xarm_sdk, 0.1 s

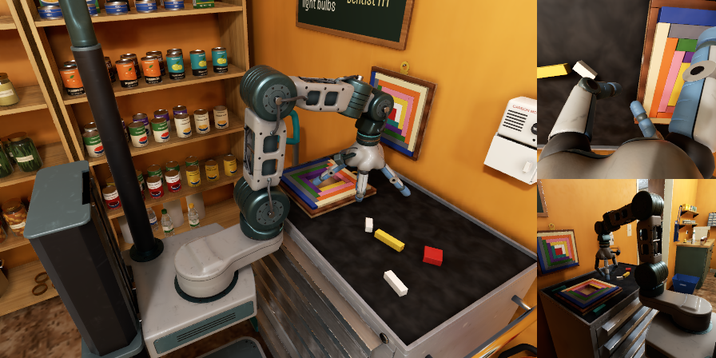R 528 15 1022, 0 1 -100, 63 78 1, 28, tips 0 -23 157, 124 0 138, 0 23 157, -124 0 138. Base. Camera -34 -585 1567, 35 77 -54, 90 -43 -2
arm.set_servo_cartesian([528.0, 15.1, 1021.6, 179.5, -0.6, 141.0])
arm.set_gripper_position(146)
arm.move_thumb(0.0, -23.4, 157.2)
arm.move_index(123.9, 0.0, 138.2)
arm.move_middle(0.0, 23.1, 157.4)
arm.move_ring(-124.3, 0.0, 137.8)
base.move(0.0, 0.0, 0.0)

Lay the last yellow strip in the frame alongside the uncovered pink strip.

arm.set_servo_cartesian([521.2, -47.3, 1021.6, 180.1, -0.2, 124.0])
arm.set_gripper_position(147)
arm.move_thumb(0.0, -23.5, 157.2)
arm.move_middle(0.0, 23.2, 157.4)
arm.move_ring(-124.6, 0.0, 138.2)
